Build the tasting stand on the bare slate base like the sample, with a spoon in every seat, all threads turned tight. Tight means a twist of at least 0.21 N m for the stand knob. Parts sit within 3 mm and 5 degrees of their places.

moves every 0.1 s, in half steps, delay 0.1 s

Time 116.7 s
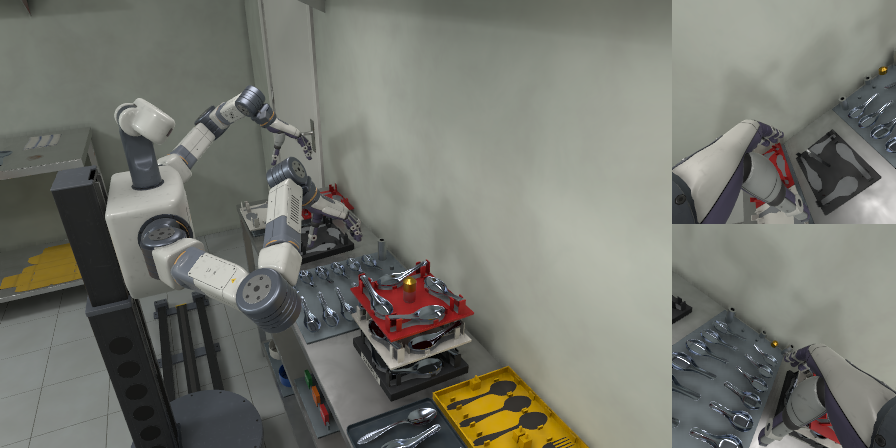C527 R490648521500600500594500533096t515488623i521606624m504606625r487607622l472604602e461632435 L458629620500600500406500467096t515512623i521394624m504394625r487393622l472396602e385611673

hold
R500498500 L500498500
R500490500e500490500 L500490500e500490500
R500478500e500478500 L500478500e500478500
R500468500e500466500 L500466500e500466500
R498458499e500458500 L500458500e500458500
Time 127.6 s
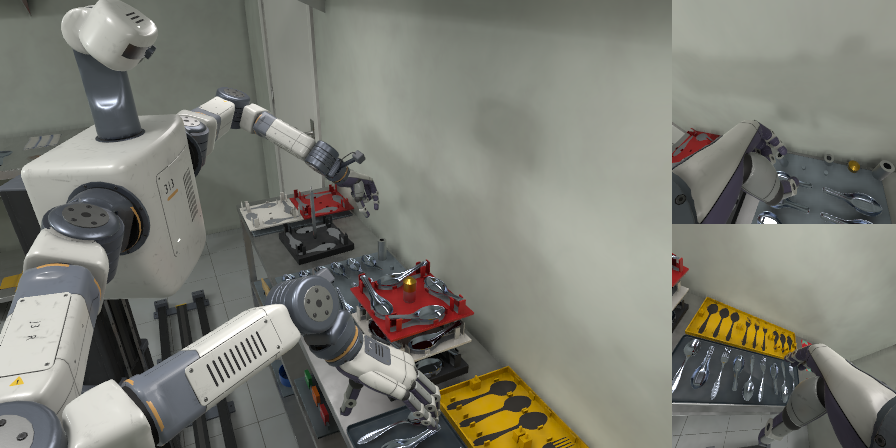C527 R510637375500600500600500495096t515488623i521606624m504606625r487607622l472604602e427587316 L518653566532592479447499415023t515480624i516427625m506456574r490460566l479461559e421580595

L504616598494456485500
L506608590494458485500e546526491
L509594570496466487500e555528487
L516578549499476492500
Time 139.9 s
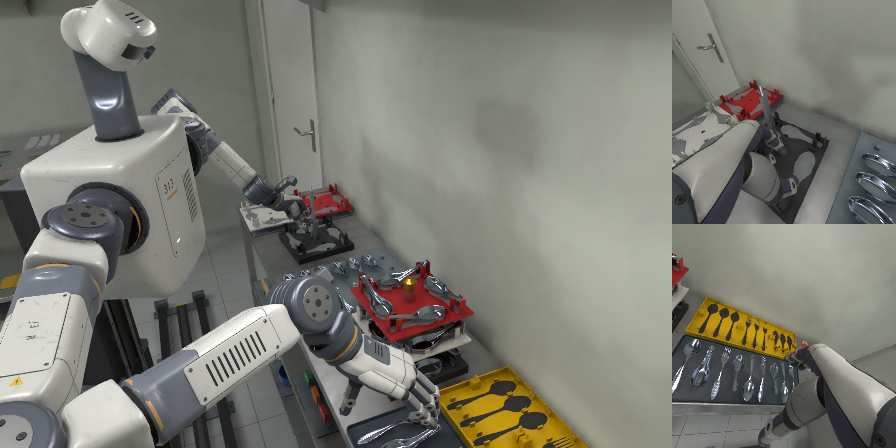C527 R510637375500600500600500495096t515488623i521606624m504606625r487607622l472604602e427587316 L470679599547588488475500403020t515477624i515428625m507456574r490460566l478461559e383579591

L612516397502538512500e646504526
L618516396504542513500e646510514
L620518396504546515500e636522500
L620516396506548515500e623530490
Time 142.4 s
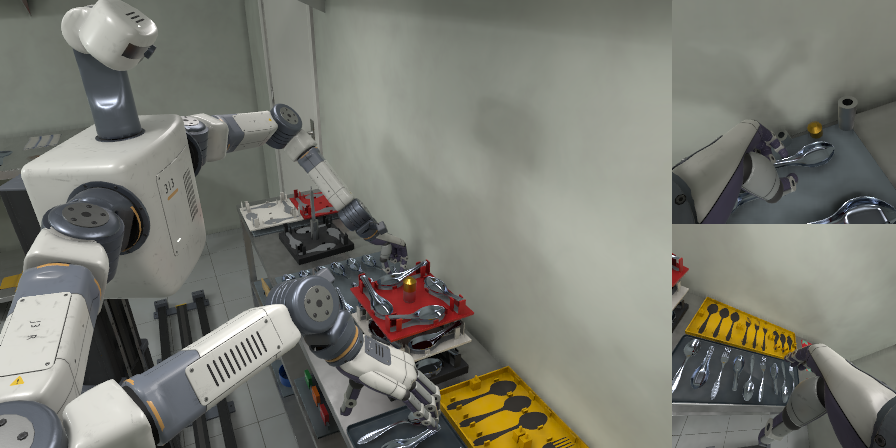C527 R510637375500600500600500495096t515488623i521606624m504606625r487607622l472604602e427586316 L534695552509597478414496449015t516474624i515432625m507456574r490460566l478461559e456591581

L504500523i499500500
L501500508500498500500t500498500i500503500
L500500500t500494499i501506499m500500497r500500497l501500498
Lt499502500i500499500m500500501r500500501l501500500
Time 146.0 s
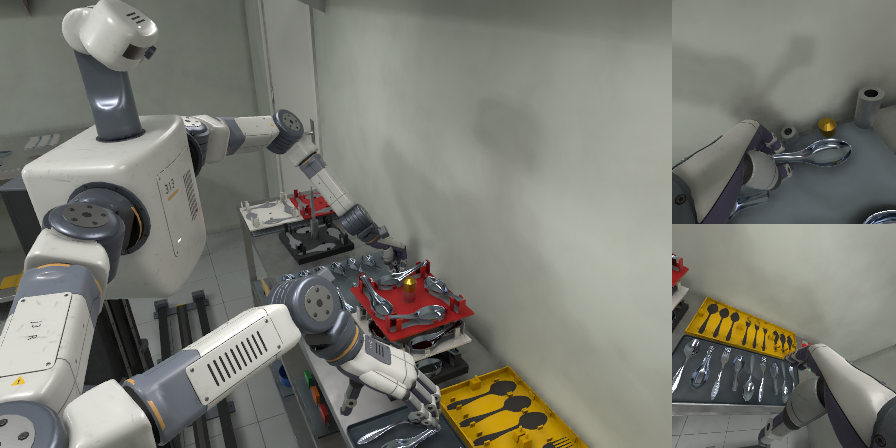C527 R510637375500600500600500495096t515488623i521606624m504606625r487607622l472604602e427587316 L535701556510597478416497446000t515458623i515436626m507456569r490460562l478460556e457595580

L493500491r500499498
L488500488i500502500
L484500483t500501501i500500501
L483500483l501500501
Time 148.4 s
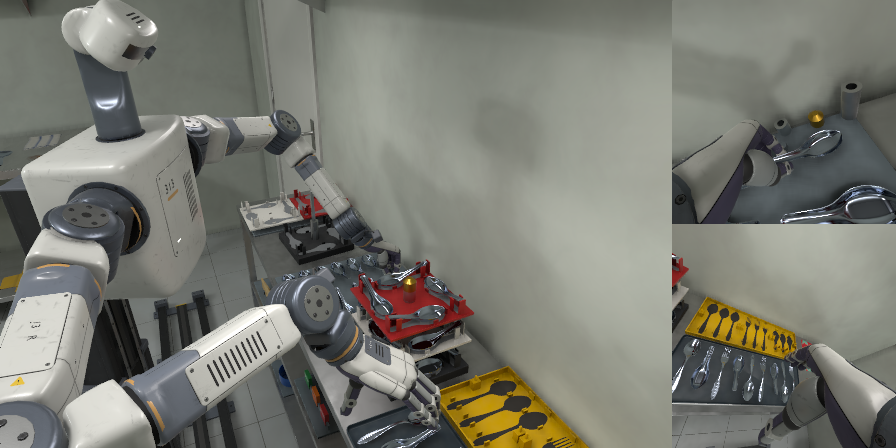C527 R510637375500600500600500495096t515488623i521606624m504606625r487607622l472604602e427587316 L530701551510597478416497447000t515456624i516443625m506456567r490459560l478460554e455595581

L496510497500516500500
L497510495500518500500
L497508495500518502500
L497508495500514502500
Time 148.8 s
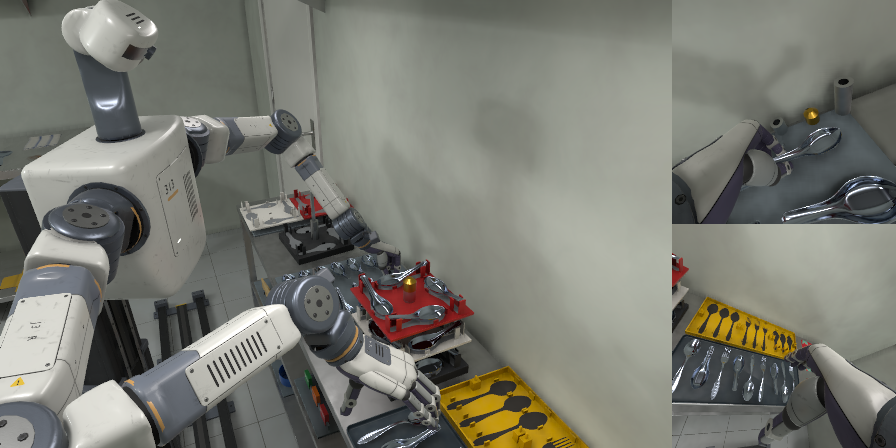C527 R510637375500600500600500495096t515488623i521606624m504606625r487607622l472604602e427587316 L529703550508597477411497455000t515456624i516443625m506456567r490459560l478460554e456595581

L500504498500508500500
hold
L500500500
hold
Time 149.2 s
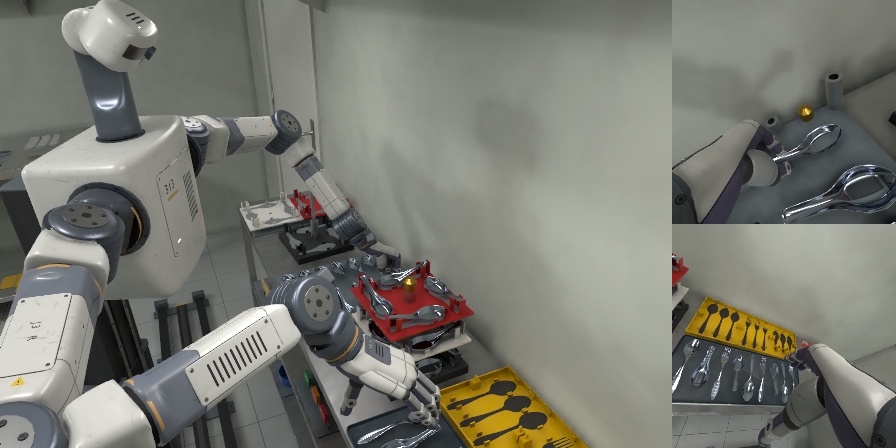C527 R510637375500600500600500495096t515488623i521606624m504606625r487607622l472604602e427587316 L529703550506597477408496460000t515456624i516443625m506456567r490459560l478460554e456595581

hold
Lt500497499i500503499
Lt499500500i500501500
Lt500502500i500498500
Lt500504500i500496500
Lt500514500i499489500m500500502r500500502l500500501
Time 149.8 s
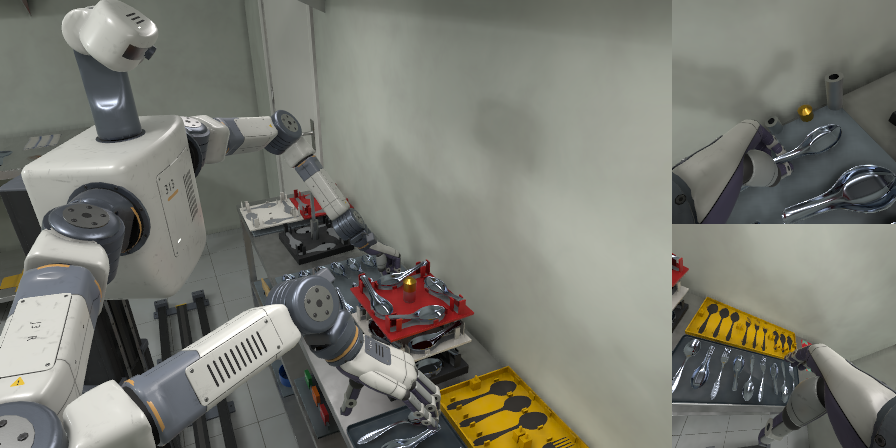C527 R510637375500600500600500495096t515488623i521606624m504606625r487607622l472604602e427587316 L529703550506597477408496460000t515457624i516442626m506456567r490459560l478460554e456595581

Lt500516500i499489500m500501503r500501503l500500503
Li499494500m500502504r500502503
Lm500501504r500501503l500500503
Li500501500m500500502
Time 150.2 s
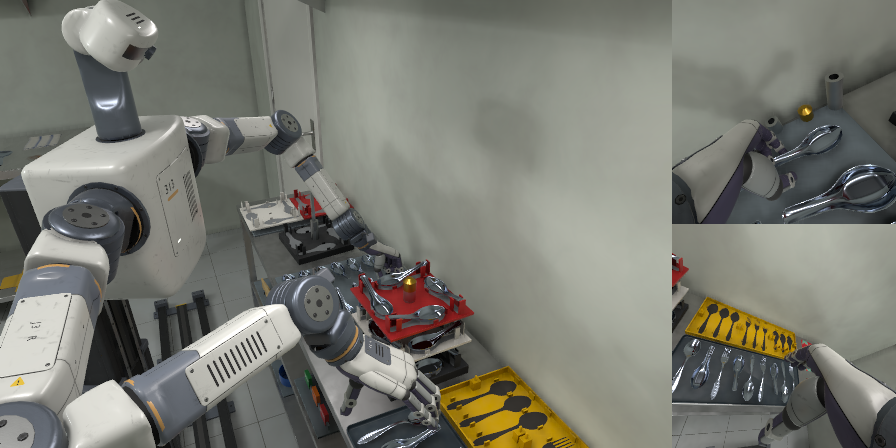C527 R510637375500600500600500495096t515488623i521606624m504606625r487607622l472604602e427587316 L529703550506597477408496460013t515473624i515432625m506458571r490460563l478460557e456595581

Li500501500m500500502r500500502
Lm500499502r500500502l500500501
hold
Ll501501501
Lm500499501l501501501
hold
L502500500
L504500503
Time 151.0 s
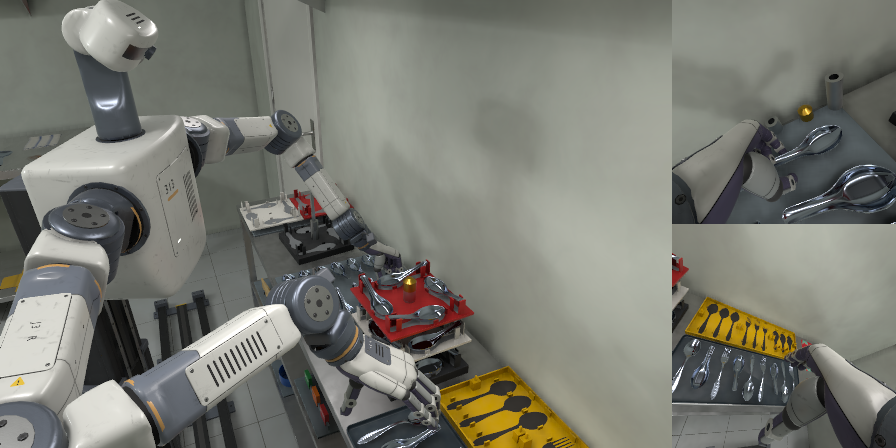C527 R510637375500600500600500495096t515488623i521606624m504606625r487607622l472604602e427587316 L529703550506597477408496460015t515474624i515432626m506457574r490460566l479461559e456595581

L506500503
hold
hold
hold
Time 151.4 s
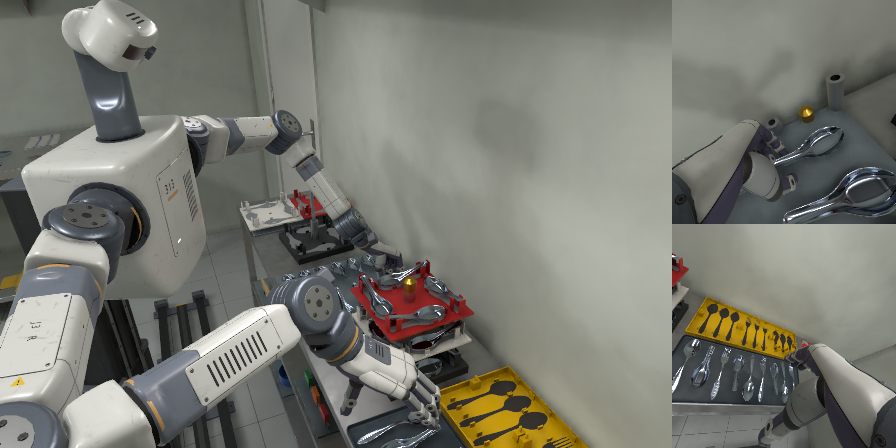C527 R510637375500600500600500495096t515488623i521606624m504606625r487607622l472604602e427587316 L530703550506597477408496460015t515474624i515432626m506456574r490460566l479461559e456595581

hold
L503498494500492500500
L506496491500482500500
L508496487500478500500
L508498489500476500500
L508500489500476500500
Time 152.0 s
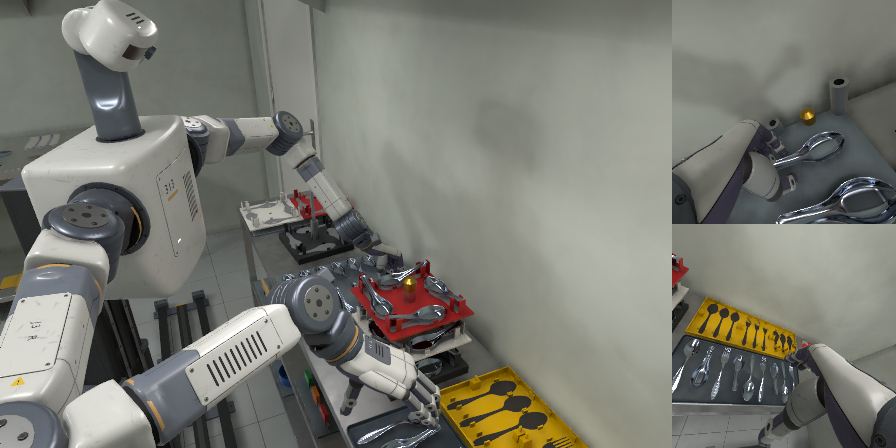C527 R510637375500600500600500495096t515488623i521606624m504606625r487607622l472604602e427587316 L531703549508597477412496452015t515474624i515432626m506456574r490460566l479461559e457596580

L506502489500478500500
L503502492500486500500
L501502496
L500500498500498500500
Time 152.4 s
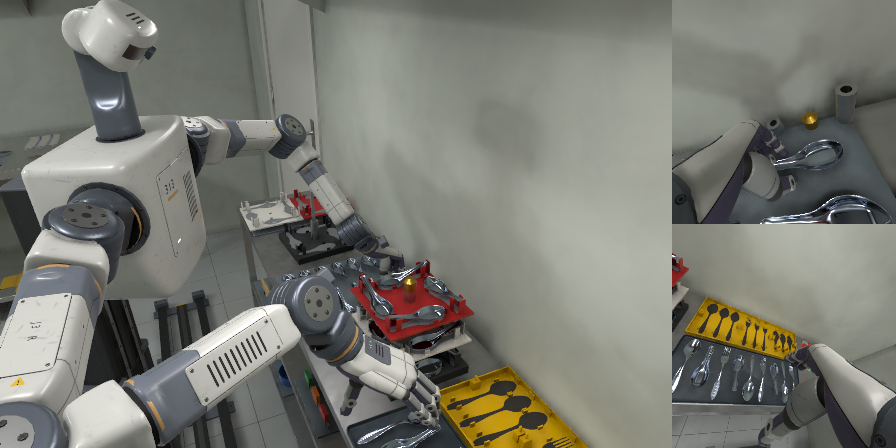C527 R510637375500600500600500495096t515488623i521606624m504606625r487607622l472604602e427587316 L532703547511597479420496440015t515474624i515432626m506456574r490460566l479461559e459598578

hold
hold
Lt501492500i504506500m499503495r500504501l500501495
Li504508500m499501493
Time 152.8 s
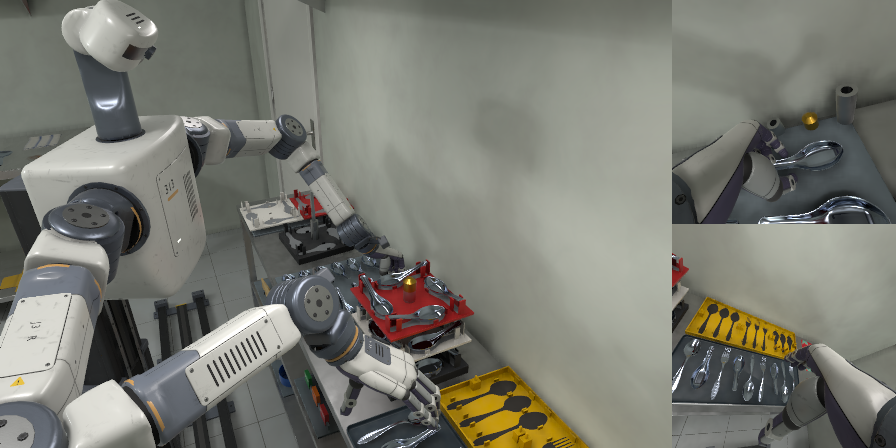C527 R510637375500600500600500495096t515488623i521606624m504606625r487607622l472604602e427587316 L532703547512597479420496440012t515472624i516433626m506457573r491461566l479461559e459598578

Lm499501493r500503502
Li503504500m500502494r500502503
Lr500502503
Lr500502503
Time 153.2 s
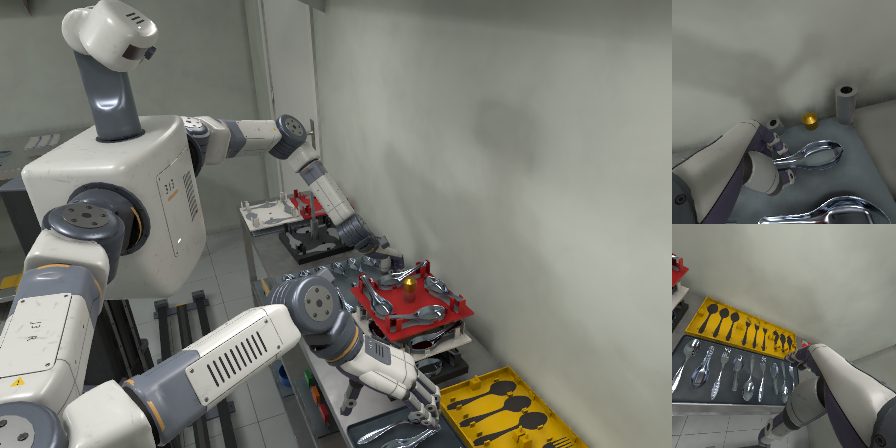C527 R510637375500600500600500495096t515488623i521606624m504606625r487607622l472604602e427587316 L532703547512597479420496440002t516466624i520440626m505459565r491465569l479462555e459598578

Lr500502503
Lr500502503
Lr500502503
Lr500502504
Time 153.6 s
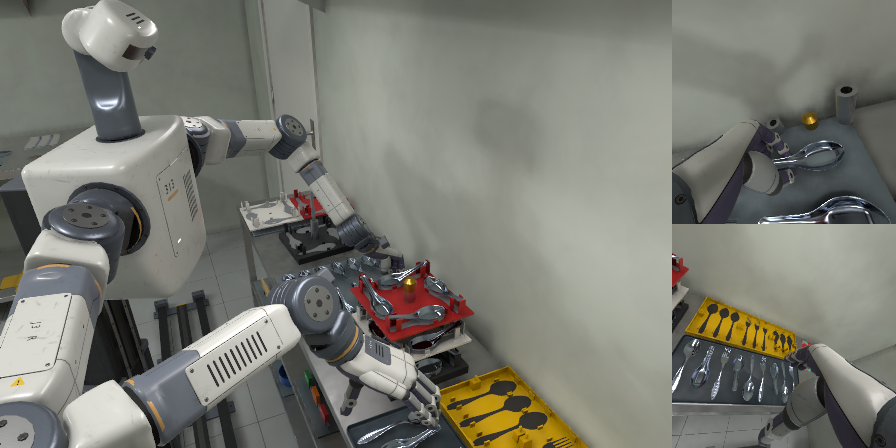C527 R510637375500600500600500495096t515488623i521606624m504606625r487607622l472604602e427587316 L532703547512597479420496440001t516466624i521440626m506460564r491467573l479462555e459598578

Lr500501504
Lr500501503
hold
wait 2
Le487514504
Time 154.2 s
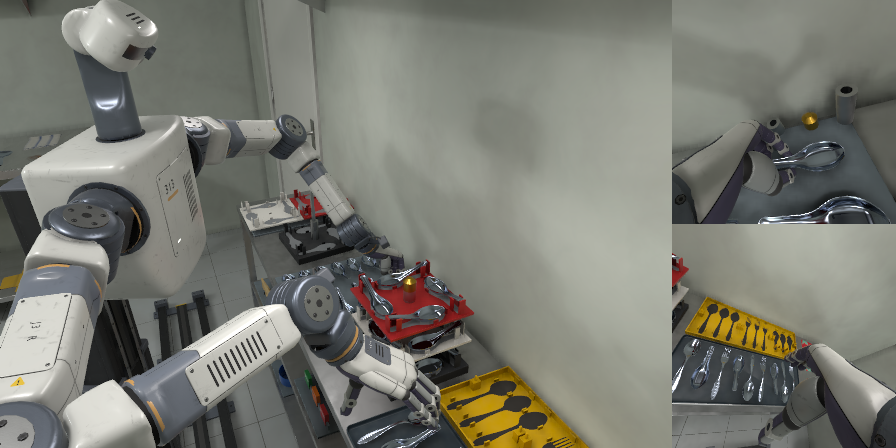C527 R510637375500600500600500495096t515488623i521606624m504606625r487607622l472604602e427587316 L532703547512597479420496440001t516466624i521440626m506460564r491469578l479462554e459598578

Le474526508
Le468534509
Le466536509
Le468534507
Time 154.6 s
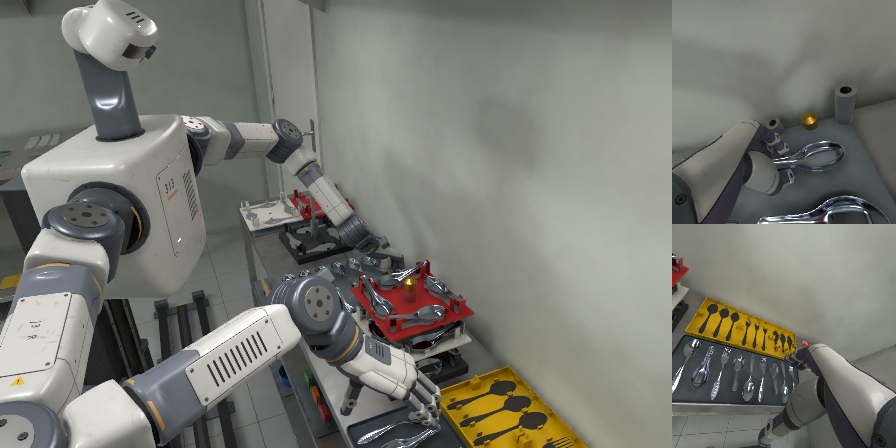C527 R510637375500600500600500495096t515488623i521606624m504606625r487607622l472604602e427586316 L532703547512597479420496440001t516466624i521440626m506460564r491469578l479462554e455602579

Le471534503
Le471532501
Le472534499
Le470536499
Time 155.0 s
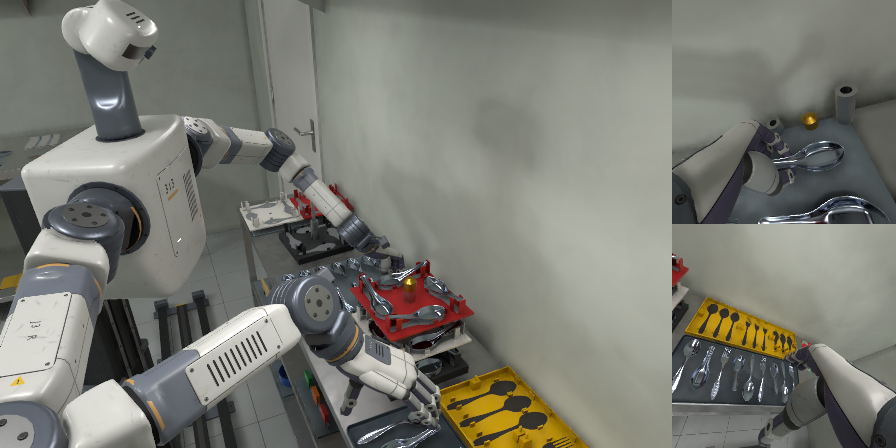C527 R510637375500600500600500495096t515488623i521606624m504606625r487607622l472604602e427586316 L532703547511597479420496440001t516466624i521440626m506460564r491469578l479462554e448610580

Le470538497
Le470538495
Le471538491
Le471538489
